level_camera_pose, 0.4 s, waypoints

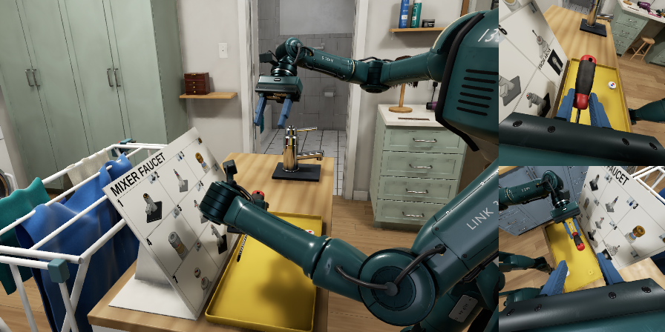R 44 212 862, -30 76 -57, -88 0 47, 56. L -9 394 702, 23 58 78, 96 -2 -27, 27. Base. Camera 508, -1 36 93, 100 3 0
R511553465470576443412500547056 L498598425523558578596498473027 B500500500

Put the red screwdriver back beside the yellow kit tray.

L496615418511576564598501482000
